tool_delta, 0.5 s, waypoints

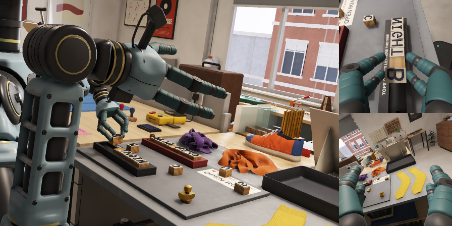R 36 60 610, 74 12 67, 59 37 -72, 112, tips 19 -66 131, 19 66 131, -19 66 131, -19 -66 131. L -141 354 1344, 51 68 -52, -78 13 -61, 32, tips 19 25 131, 19 -24 131, -19 -26 131, -19 26 131. Base. Camera 458, 2 19 98, 99 -13 0

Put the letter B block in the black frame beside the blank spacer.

R500500500500500500500 L496502507499500501499t500500500i500500500m500510498r500490498 B500500500
